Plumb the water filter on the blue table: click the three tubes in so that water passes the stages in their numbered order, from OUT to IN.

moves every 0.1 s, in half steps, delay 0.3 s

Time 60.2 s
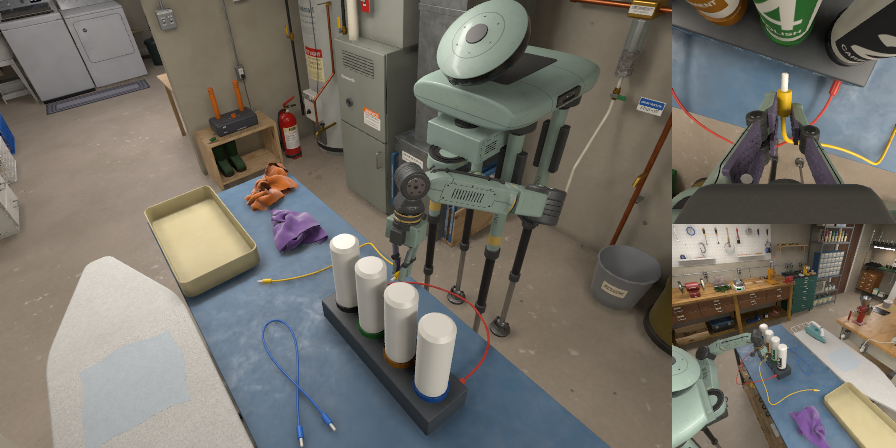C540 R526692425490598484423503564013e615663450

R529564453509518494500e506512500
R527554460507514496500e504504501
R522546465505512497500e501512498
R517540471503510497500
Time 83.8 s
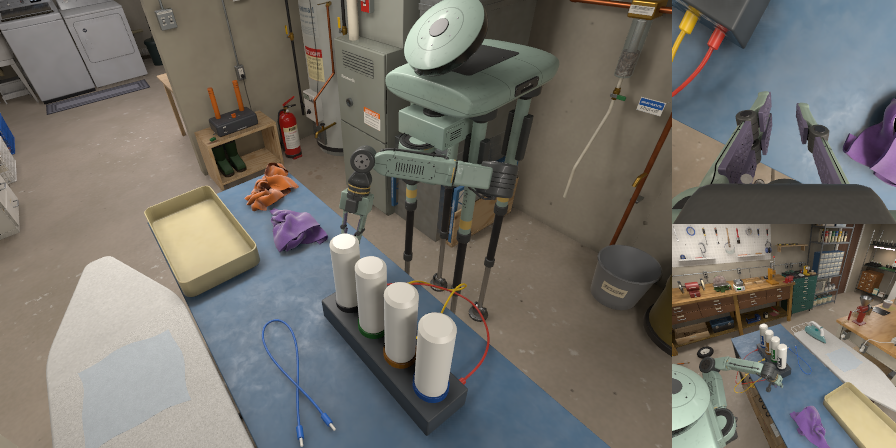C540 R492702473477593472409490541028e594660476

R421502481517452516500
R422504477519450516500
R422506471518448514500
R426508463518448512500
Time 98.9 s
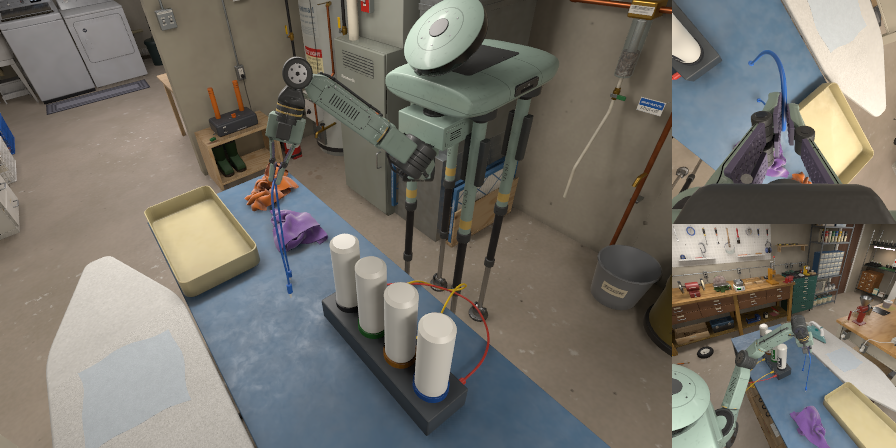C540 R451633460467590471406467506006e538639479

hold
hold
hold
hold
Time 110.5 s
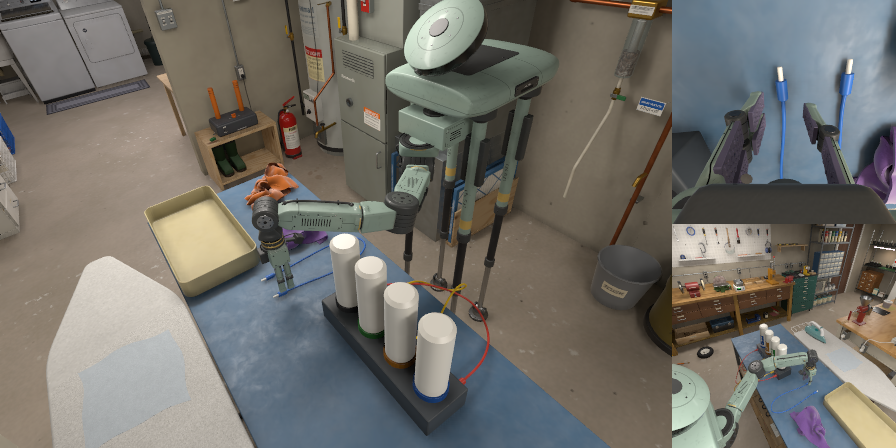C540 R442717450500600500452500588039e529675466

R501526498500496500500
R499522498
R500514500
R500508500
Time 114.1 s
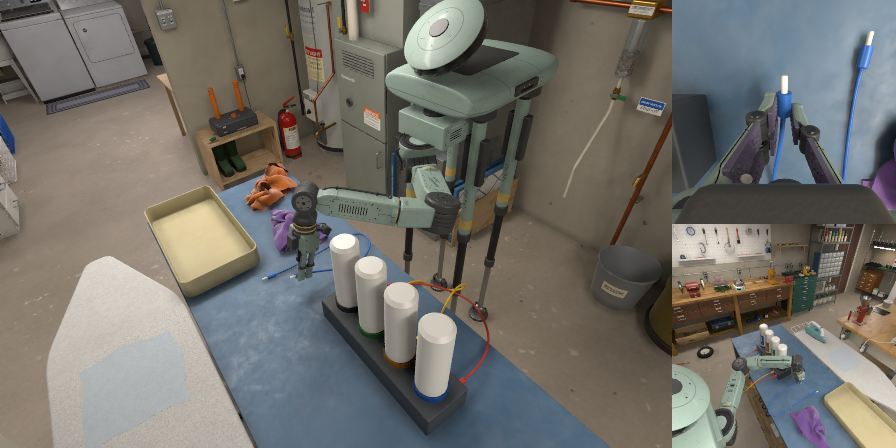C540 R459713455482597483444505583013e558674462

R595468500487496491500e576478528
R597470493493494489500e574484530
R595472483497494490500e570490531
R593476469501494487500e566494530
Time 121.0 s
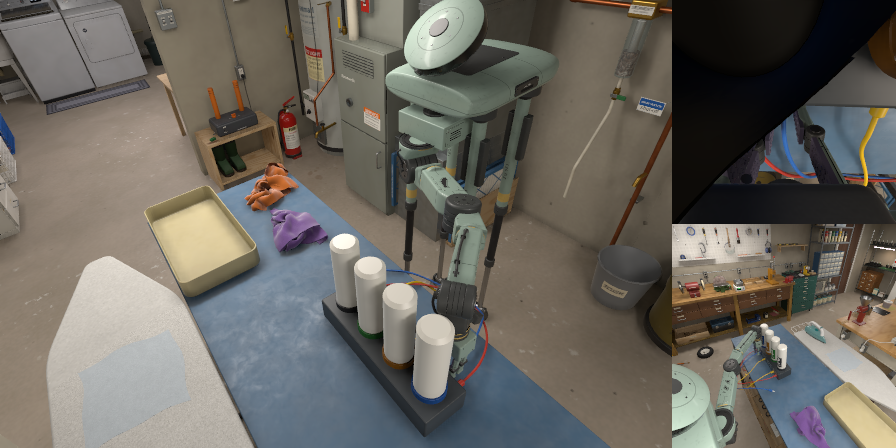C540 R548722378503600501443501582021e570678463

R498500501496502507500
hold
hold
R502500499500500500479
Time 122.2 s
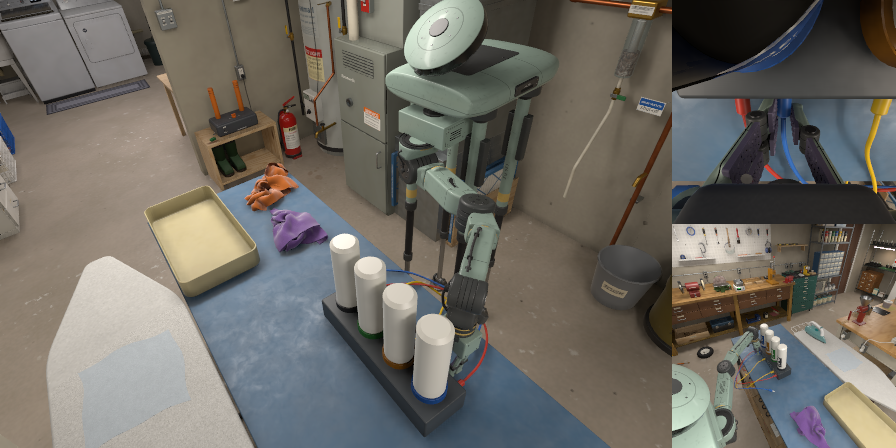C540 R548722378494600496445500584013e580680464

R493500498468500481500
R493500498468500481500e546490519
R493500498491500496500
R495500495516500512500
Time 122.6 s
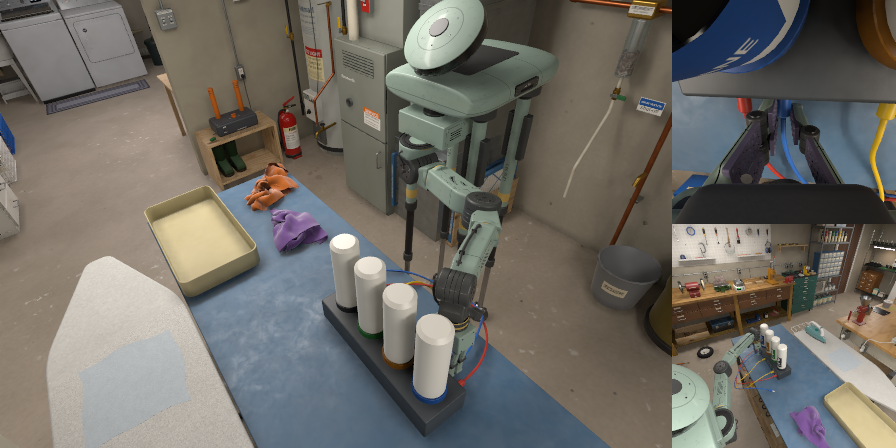C540 R548722378503599484446515583013e584680466

R496500493528500520500
R496500493528500520500
R494500493508500506500
R493500496481500491500
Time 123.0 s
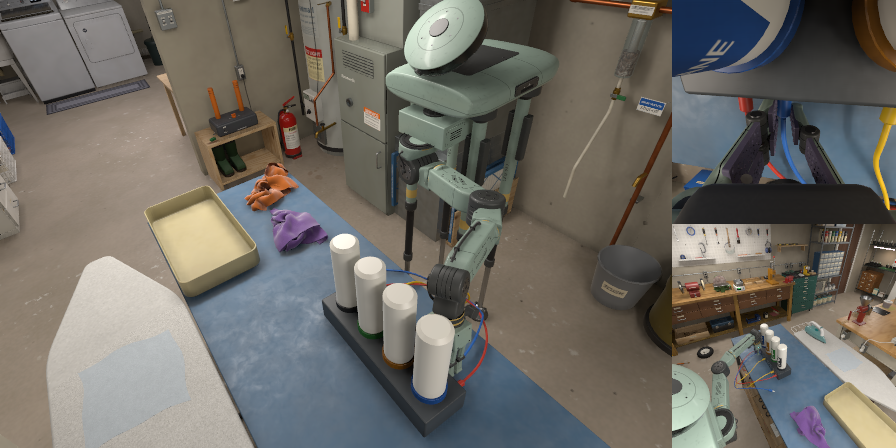C540 R548722378503599485445514583013e588679467

R493500498468500481500
R494500500471502483500e546488519
R494500500491502496500
R495500497516500512500
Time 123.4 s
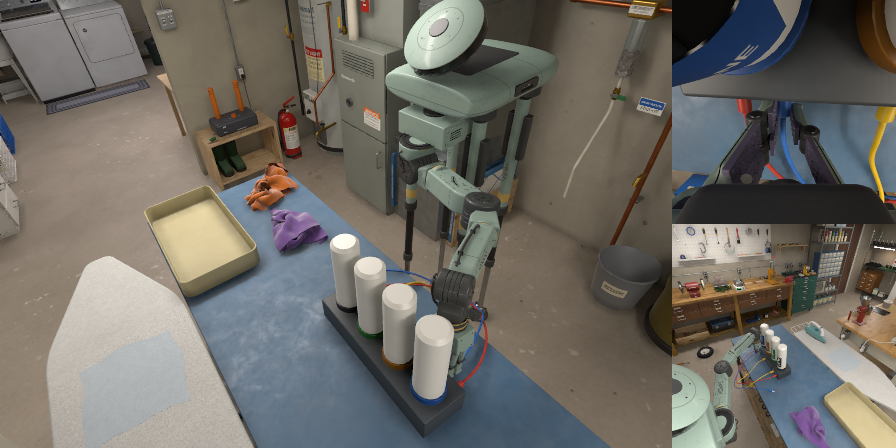C540 R547722378503599484445515582013e584680466

R497500495528500520500
R497500495528500520500
R495500495518500514500
R495500497505500505500
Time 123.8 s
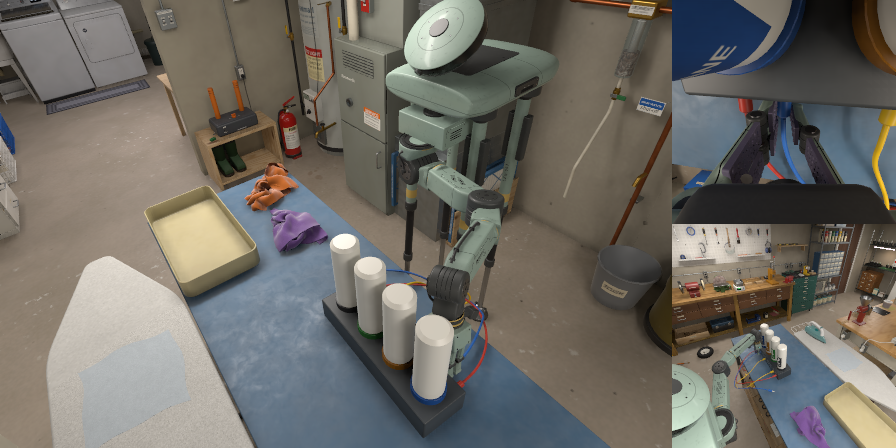C540 R547722377503599485445514583013e587679467

hold
hold
R500500500
R503500503
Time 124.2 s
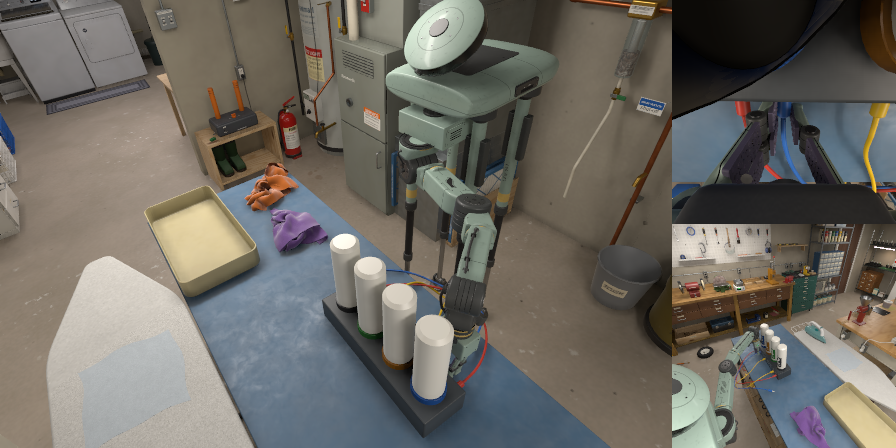C540 R547722377495600496445500583013e577679464

R505500503
R505500505
hold
hold
R500498500500500500500
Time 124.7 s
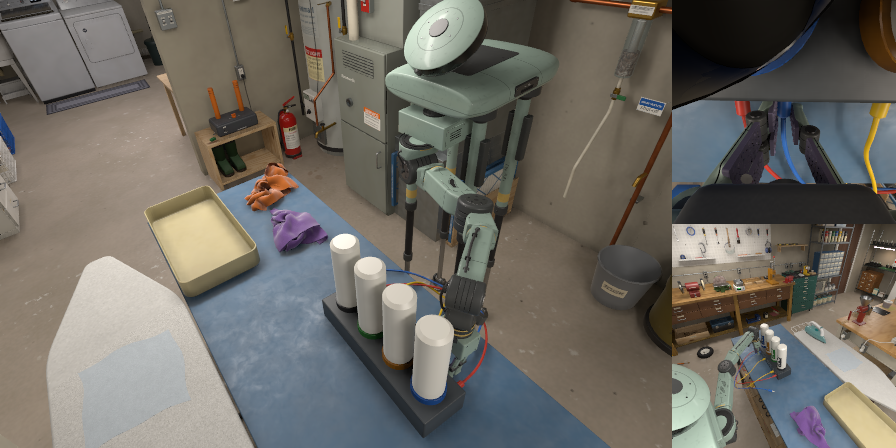C540 R547722377495600495445501583013e578679464

hold
hold
hold
R502500501500500500515
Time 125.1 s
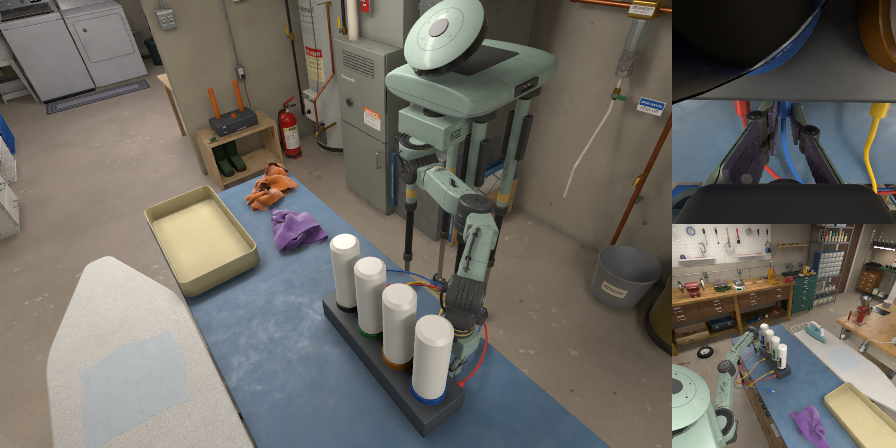C540 R547722377494600495445501583013e579680464

hold
hold
hold
R500500500
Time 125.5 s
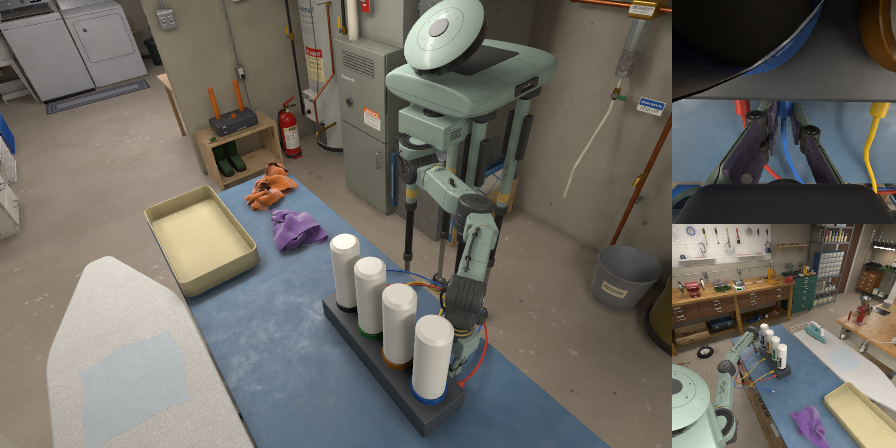C540 R548722377495600495445501583017e579680464

R505494503
R510486508
R518470514
R523456519500502500522
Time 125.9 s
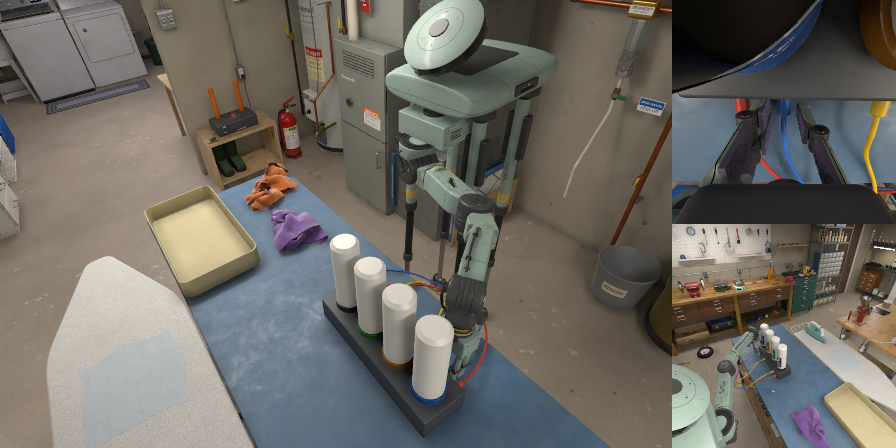C540 R548722378495600495445501583028e579680464

R522450536496504499500
R515450558489508499500
R510456570479512497500e607486555
R505464573469514494500
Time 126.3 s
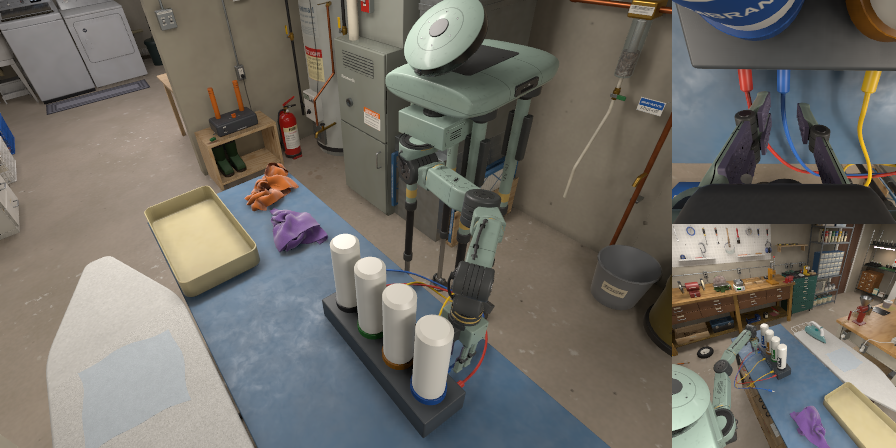C540 R552715381495600495446502584032e584677466

R497470577465514493500
R484472587463518493500
R467474595467524492500e566492561
R451478598481526492500e537486540
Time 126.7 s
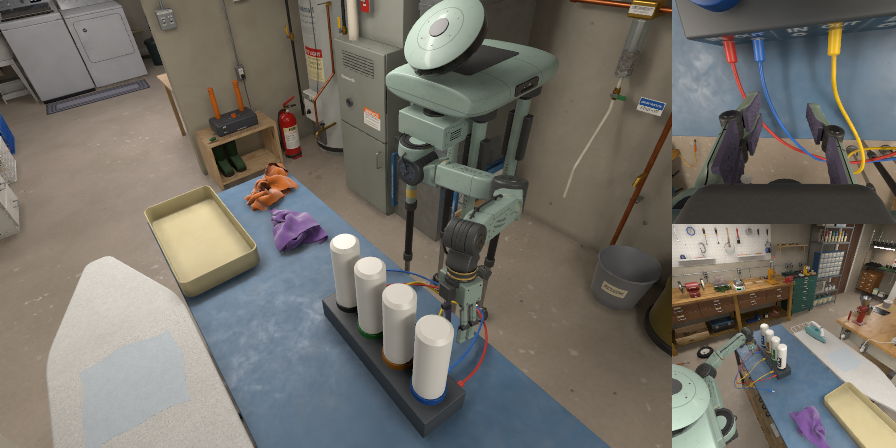C540 R554706396498597476454521586050e605674477

R439486599494528493500e513486517
R435494598502530493500e501490504
R433502600505532495500e496492499
R433512600509532496500e489498490
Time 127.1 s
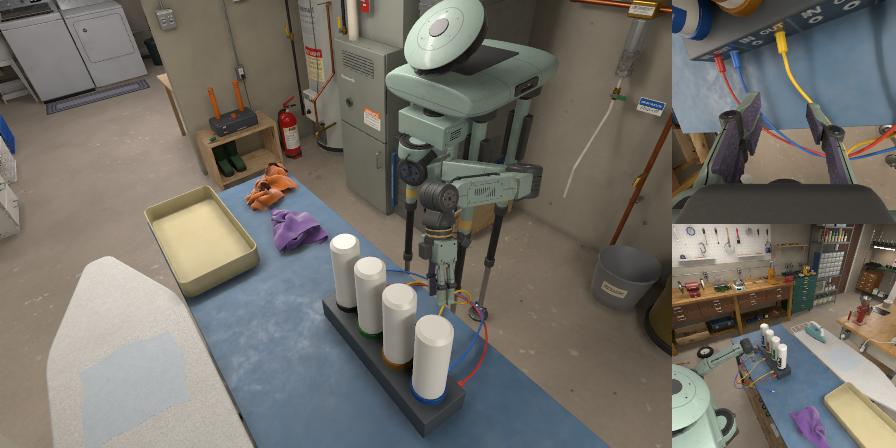C540 R545700418497590456471541586050e620673490

R435520600515530494500e480498480
R437528597531528492500e462494465
R443532589543524489500e447494454
R445536581544520486500e439498450
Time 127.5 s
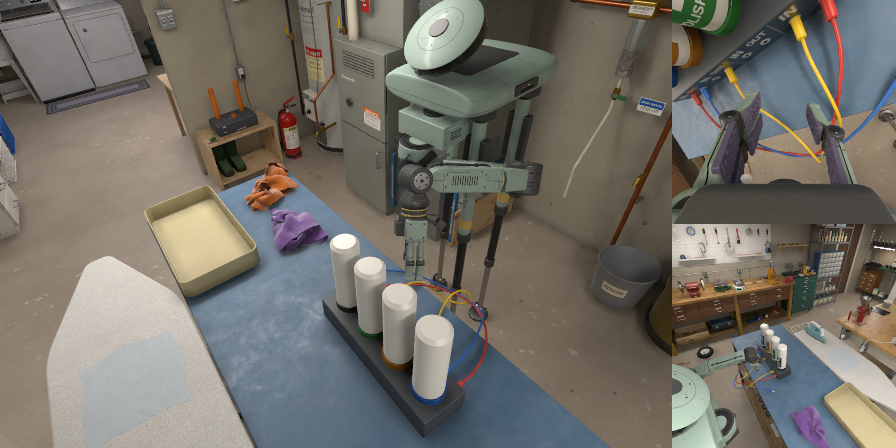C540 R531702440492592461494539592050e619671490

R446538572538518486500e437504450
R455534555527514491500e449506462
R463530541517510495500e462508473
R474522527510506497500e475508482
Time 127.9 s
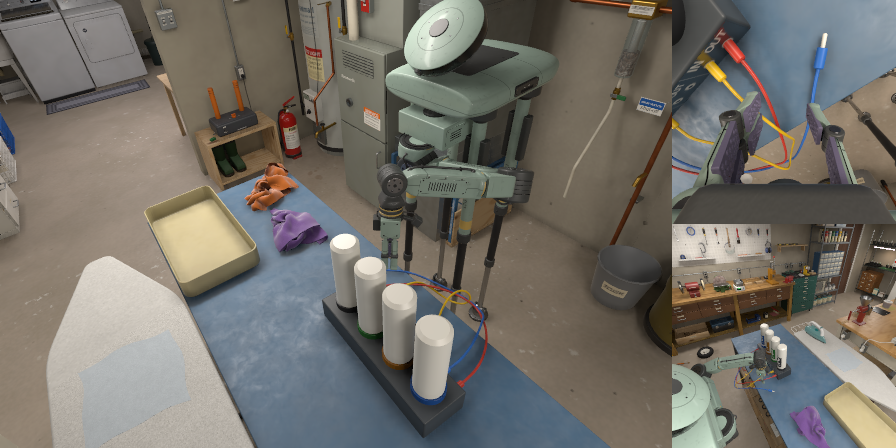C540 R519709458496599489512512599050e609670482

R485514514e485502491
R493506506
hold
R498500501
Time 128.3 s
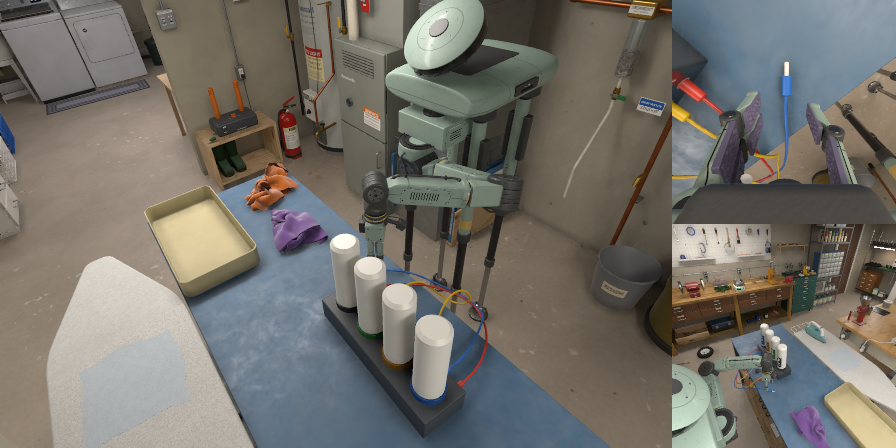C540 R512715466500600500519500598050e601671475

hold
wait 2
R500506500500500500478
R500514500
R502526499
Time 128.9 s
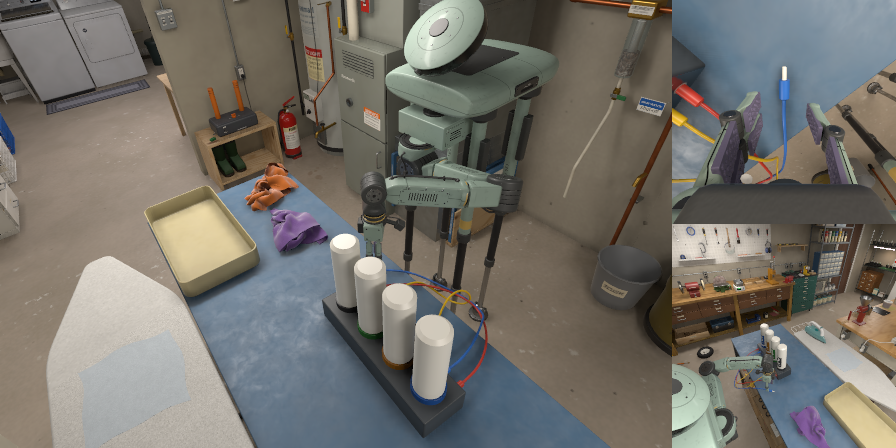C540 R511715467500600500519500598050e600671475

R502536499
R500538500
R500532500
R500526500
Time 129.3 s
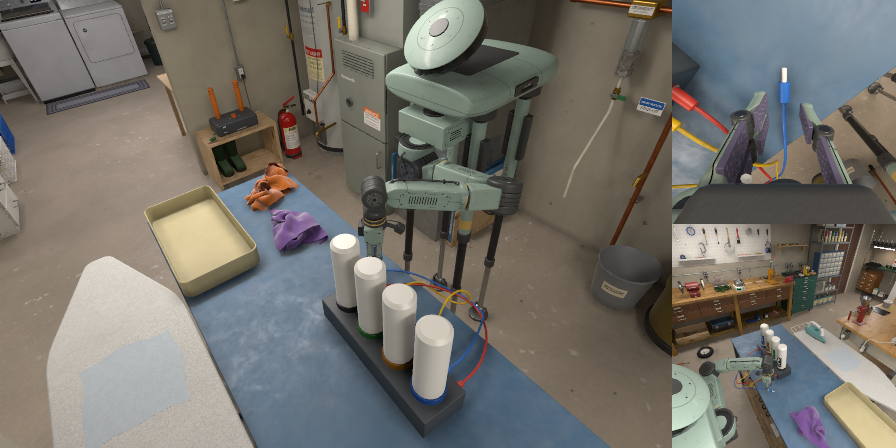C540 R512719467500600500519500598031e600673475

R500520500
R500514500
R500508500e498498501
R500504500e501494502
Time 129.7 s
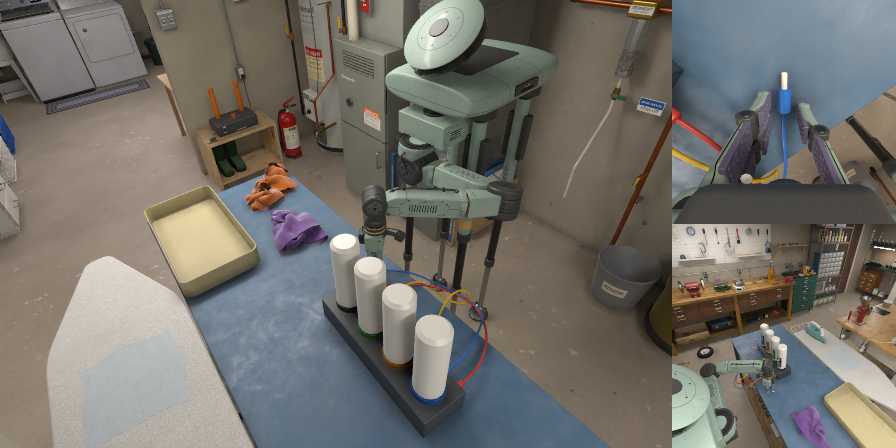C540 R512726467500600500519500598028e601677474

hold
hold
R500502500500500500472
hold
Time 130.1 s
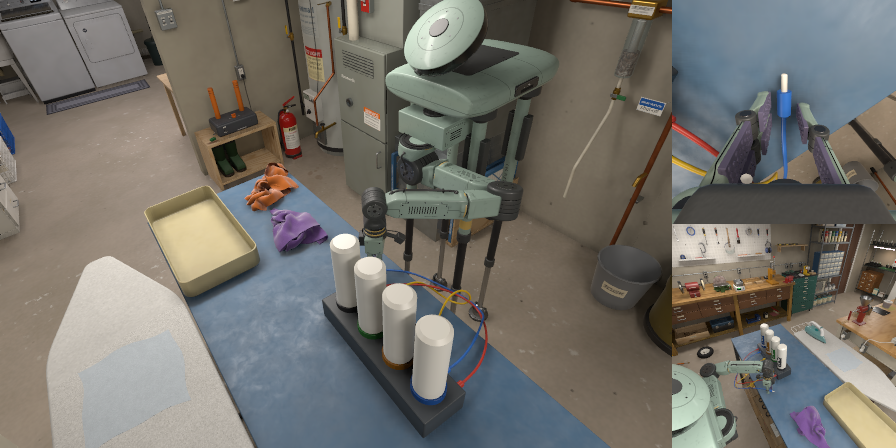C540 R512727467500600500519500598028e601677474

hold
hold
hold
hold
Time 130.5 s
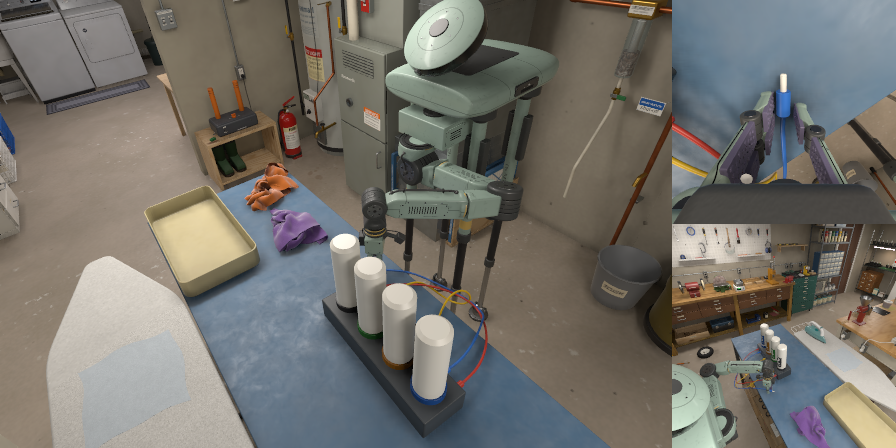C540 R512728467500600500519500598018e601677474

hold
R500500500
R500496500
R500486500
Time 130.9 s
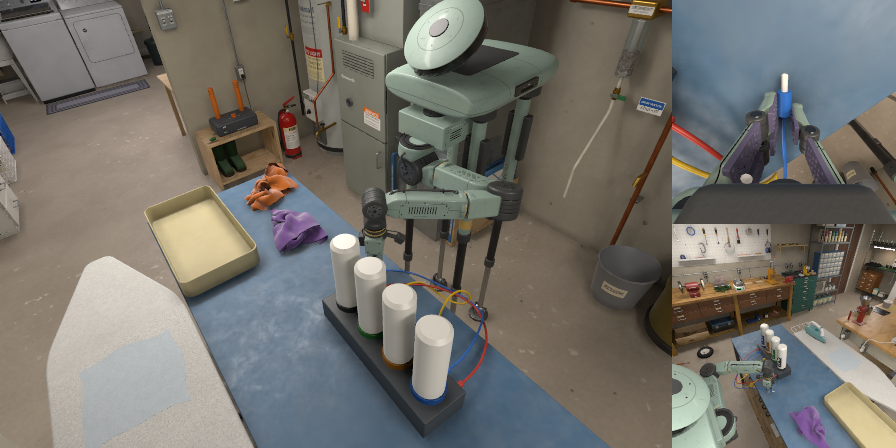C540 R512728467500600500519500598013e601677474

R500476500
R500470500
R500468500
R500478500
hold
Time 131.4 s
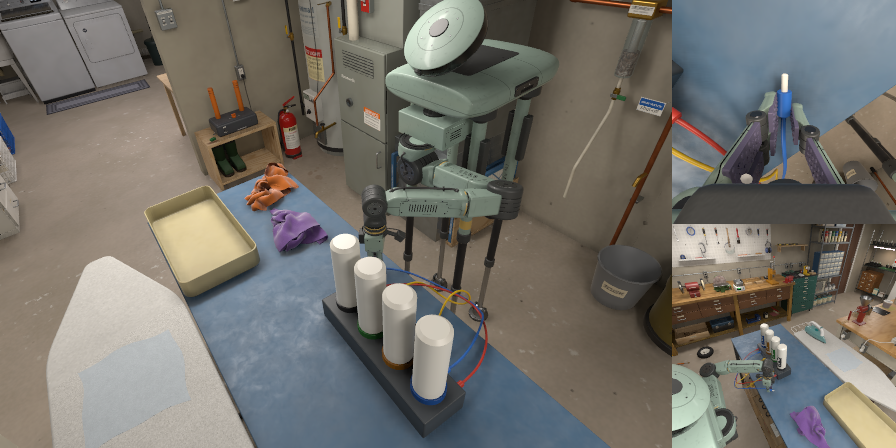C540 R512725467500600500519501598013e601676474

hold
hold
R502498493
R507496486499496498500
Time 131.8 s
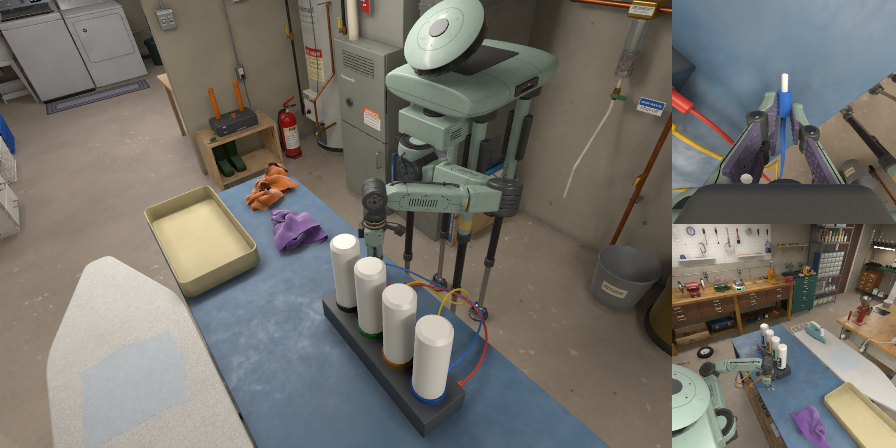C540 R512720467500600500519500598013e600674474

R512488474496492501500
R516476467491490504500e519484516
R520460460485486506500
R521446453482482509500
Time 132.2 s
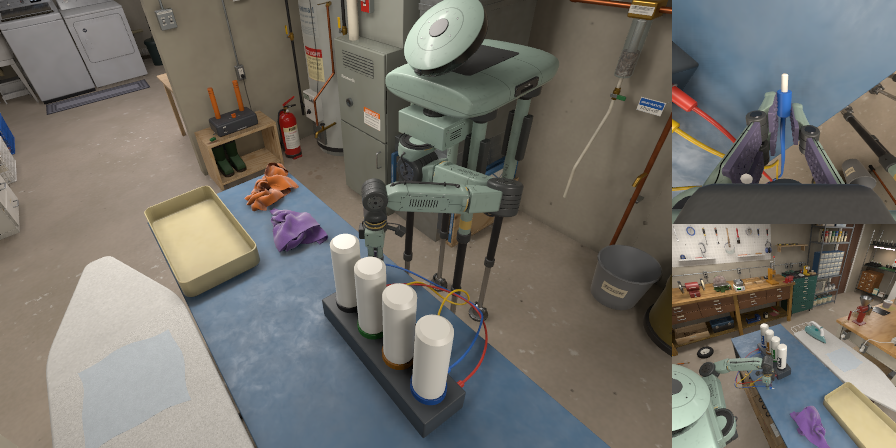C540 R512720465500600500518500598013e601674475

R522436449480478509500
R525432446482476509500e519470524
R529440439489470507500e511470520
R532456434497466505500e505480511
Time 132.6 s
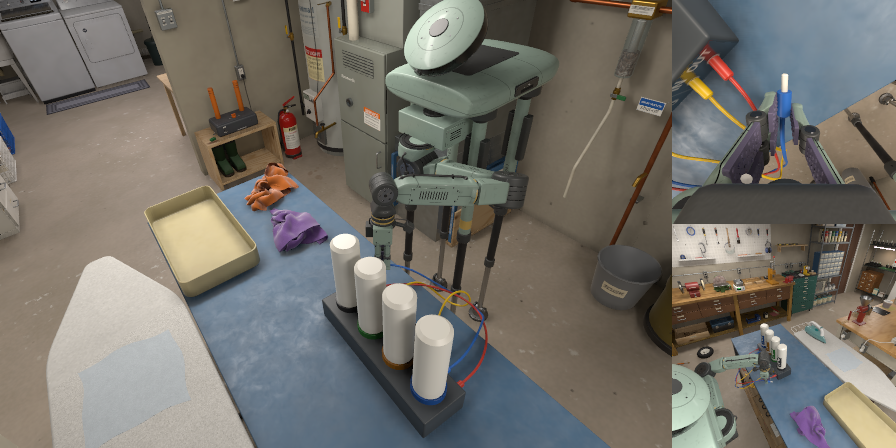C540 R516712457496599490507511599013e606670479

R535486429499464504500e504490507
R535518429499462504500
R533544436505466503500
R529562445511472501500
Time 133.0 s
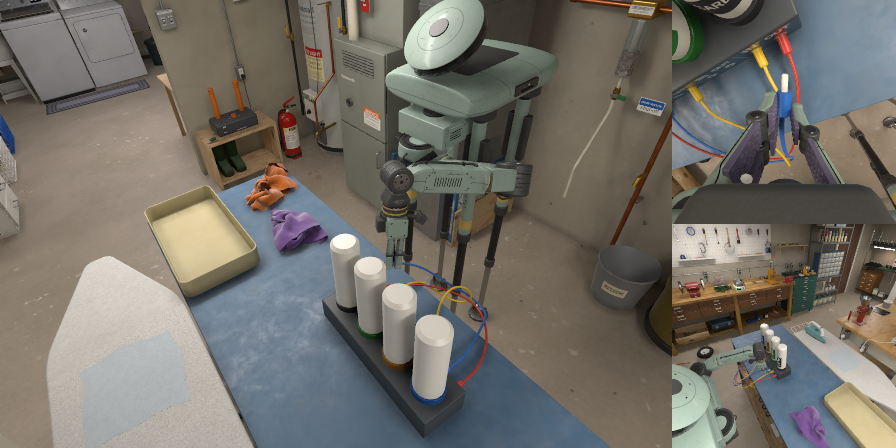C540 R523699443494598481484518597013e608665483

R526568450516476498500e492528484
R523564455518480497500e482524480
R518556458518484497500e477526477
R508546461514486498500e473522476
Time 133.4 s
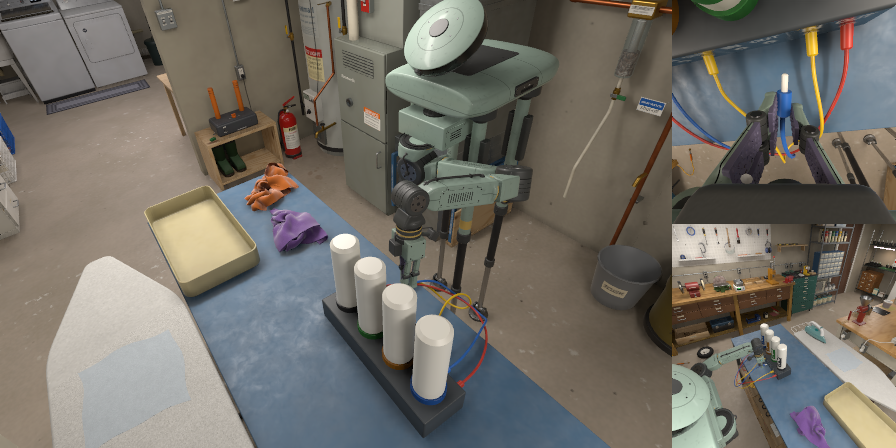C540 R530707429497599484459513590013e609669481

R499532463510490497500e469512477
R492520469506496498500
R492510479
R495502487500500500500
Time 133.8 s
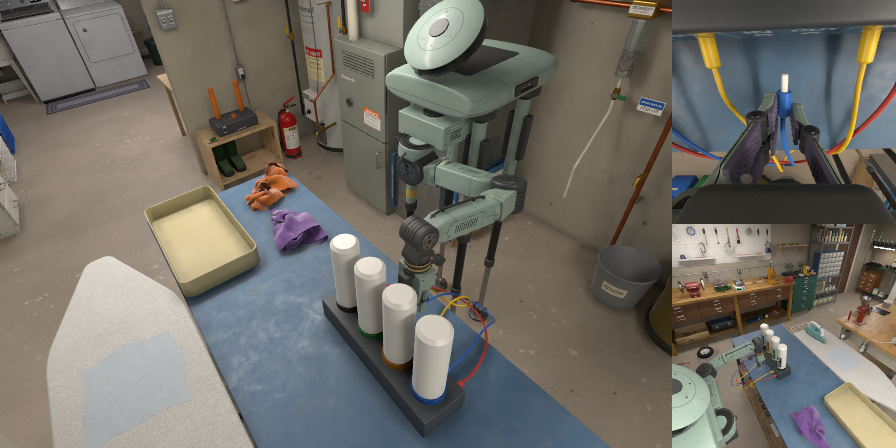C540 R534719419499600497448502585013e604674476

hold
hold
hold
R493500496500498500500
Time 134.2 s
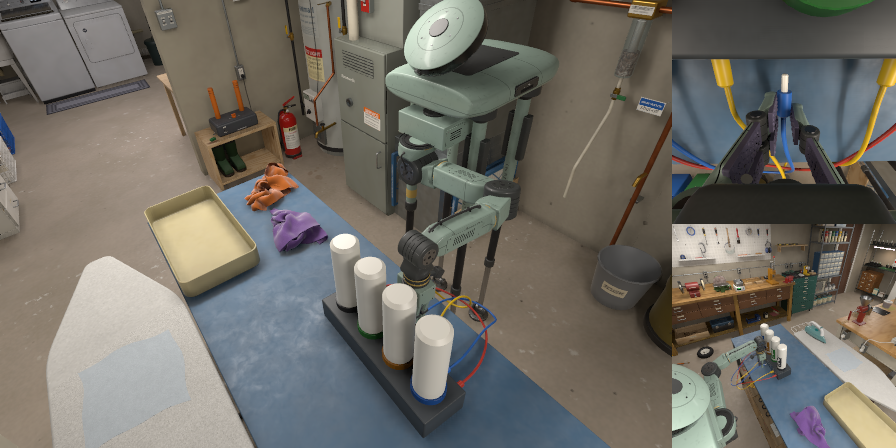C540 R532722414500600501446500584013e599676473

R485502491500496500500
R485502491
R488500493498498499500
R490500492
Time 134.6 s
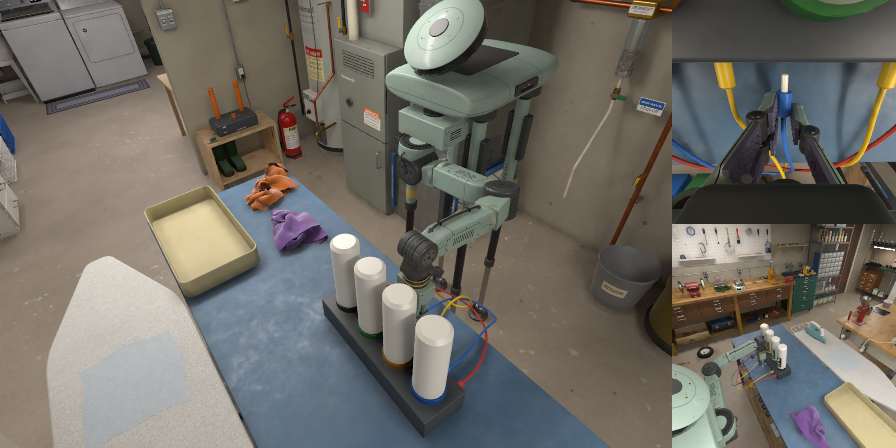C540 R532722414500600500446500584013e598676473

R488500493500500500500
R488500493
R488500493
R485500491
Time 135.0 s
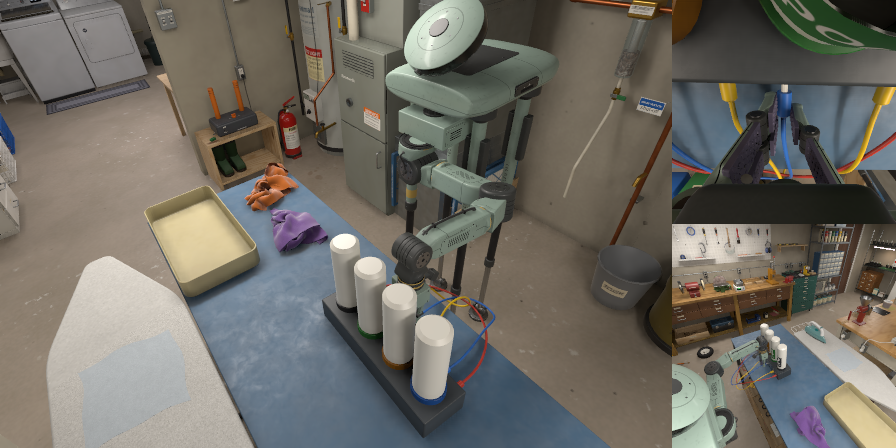C540 R529722412501600500444501583013e595676471

R485500491
R485500491
R485502489
hold
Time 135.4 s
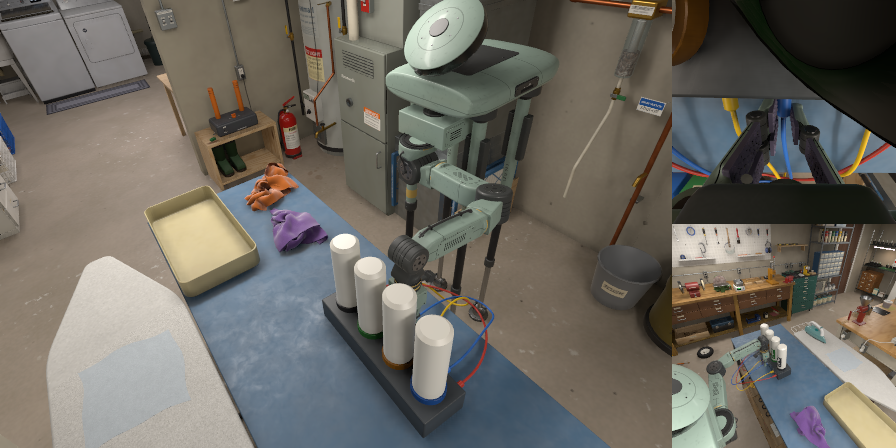C540 R527722410501600501444500583013e592676470

hold
R496500499e503492503
R500500500
R502500501
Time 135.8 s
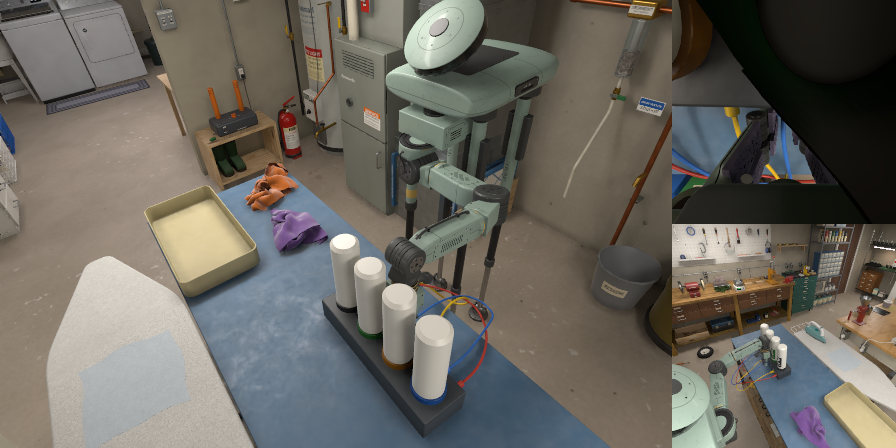C540 R526722410501600501444500583013e591676469

R503500503
hold
hold
R500500500500500500500
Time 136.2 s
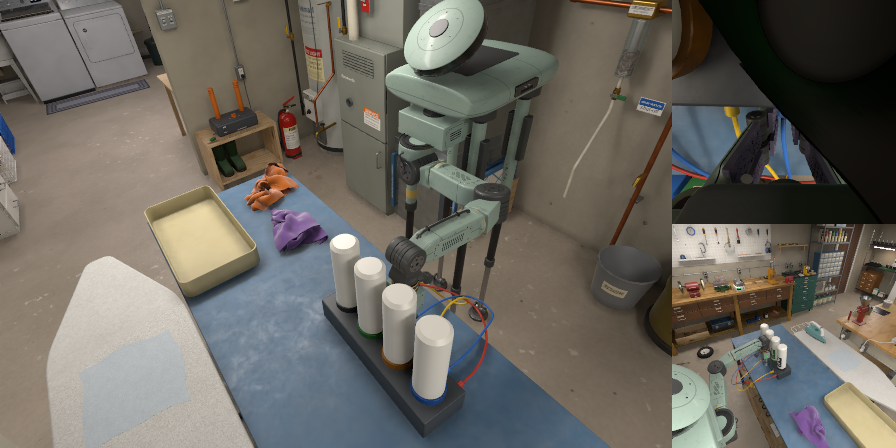C540 R526722410501600500444500583013e591675470

hold
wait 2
R500500500500500500515
hold
hold
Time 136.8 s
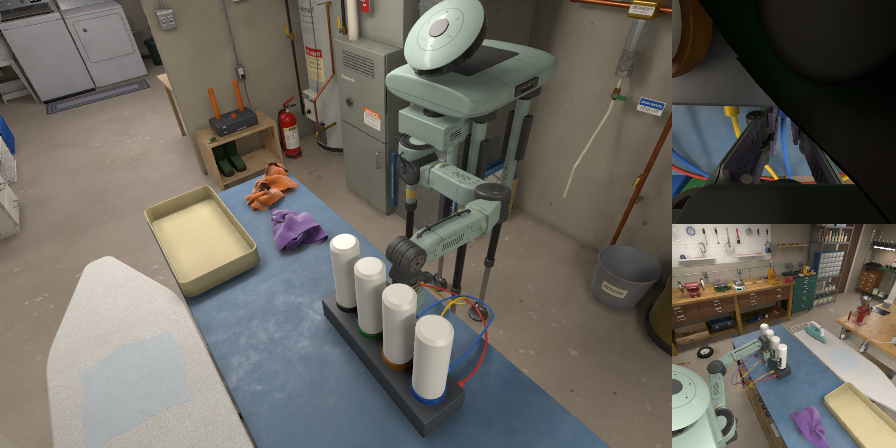C540 R526722410500600500444500583013e592675470

hold
hold
hold
R502496501
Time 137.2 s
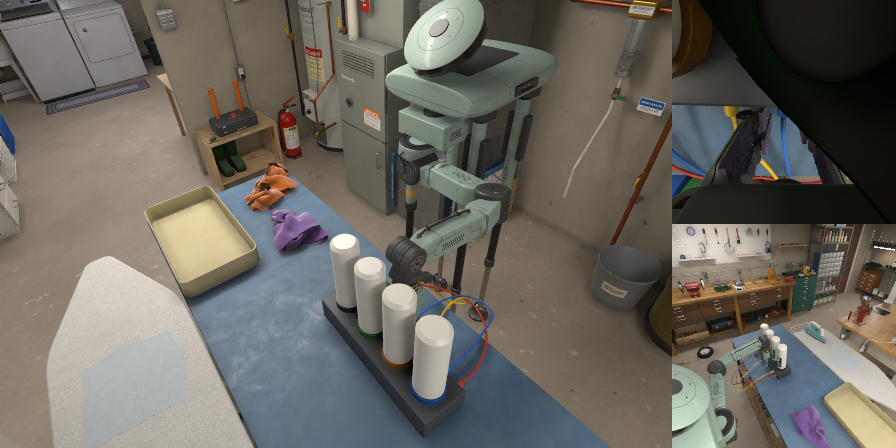C540 R526722410500600500444500583028e592675470

R508490506
R515480511
R520464513
R523452525496502501522
R522446546484502502500e558470541
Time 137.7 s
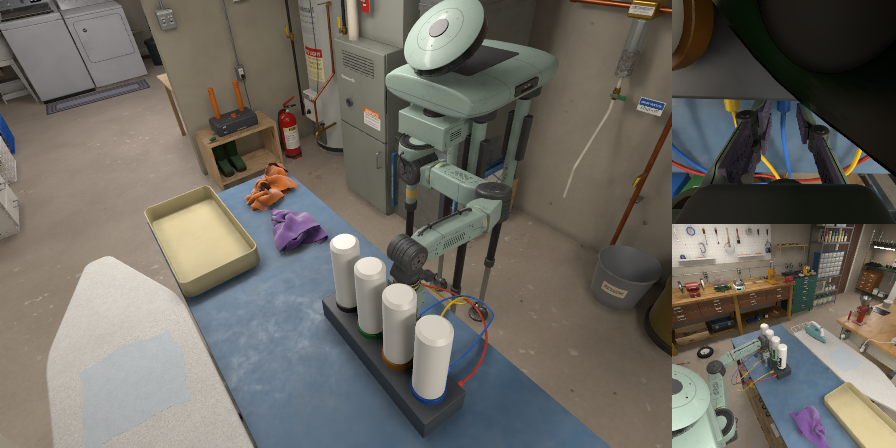C540 R527721411500600500444501583028e592675470

R521438563476500504500e569464552
R519420572485500504500e554458550
R516412570490500503500e536456544
R512420563488502501500e532462543
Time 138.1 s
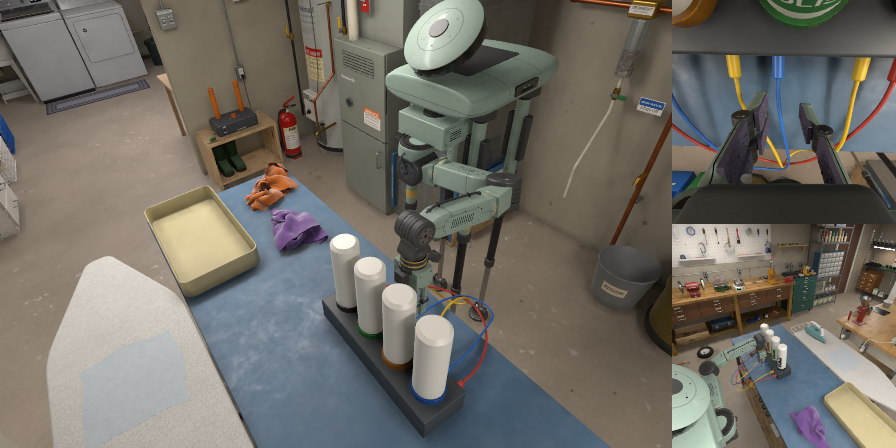C540 R532710418499600491445507583038e600670475

R510434555480502503500
R507456542474500505500
R506476530476500504500
R504488524485500504500
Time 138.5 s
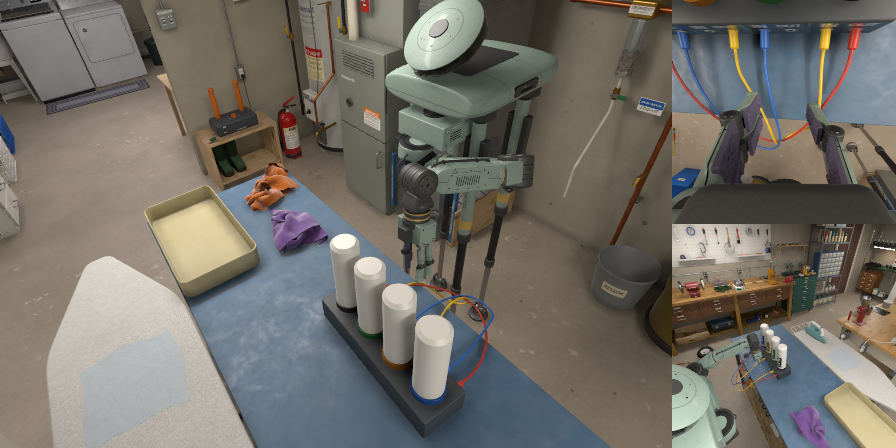C540 R535692433497598479445516582050e611661486

R504494515
hold
R500502500500500500500
hold
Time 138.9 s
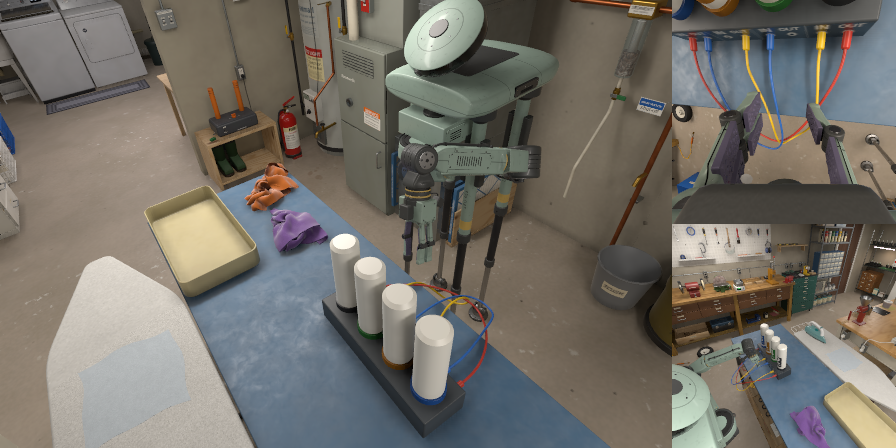C540 R536687439494593464444527578050e618660494

hold
hold
hold
hold
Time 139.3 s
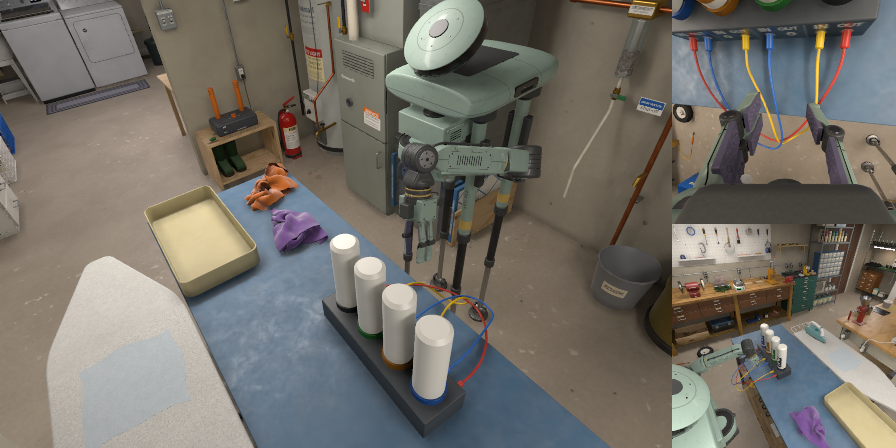C540 R536687440494593464444527578050e619660495

hold
hold
hold
hold
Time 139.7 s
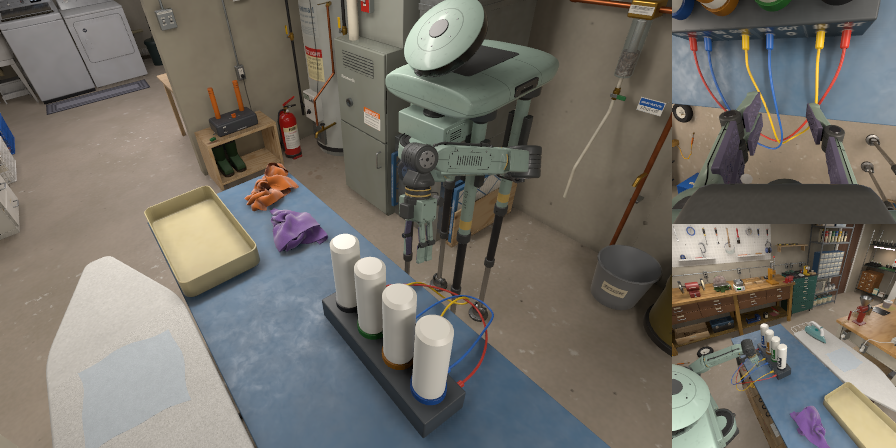C540 R536687440494593464444527578050e618660495

hold
hold
